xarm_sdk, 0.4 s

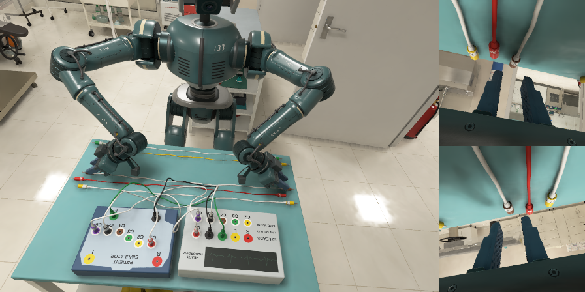R 465 -332 42, -2 -77 -64, 100 -1 -2, 26. L 470 324 42, 1 77 -64, -100 1 0, 26. Base. Camera 981 55 708, -71 4 -71, -3 100 9
right.set_servo_cartesian([465.3, -332.4, 41.9, -178.6, 50.5, 90.5])
right.set_gripper_position(197)
left.set_servo_cartesian([470.1, 324.3, 42.5, -179.8, 50.5, -90.6])
left.set_gripper_position(198)
base.move(0.0, 0.0, 0.0)

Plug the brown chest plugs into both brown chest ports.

right.set_servo_cartesian([464.9, -342.1, 28.9, -178.6, 50.5, 90.5])
right.set_gripper_position(151)
left.set_servo_cartesian([470.2, 334.1, 29.5, -179.8, 50.5, -90.6])
left.set_gripper_position(151)
base.move(0.2, 0.0, 0.0)
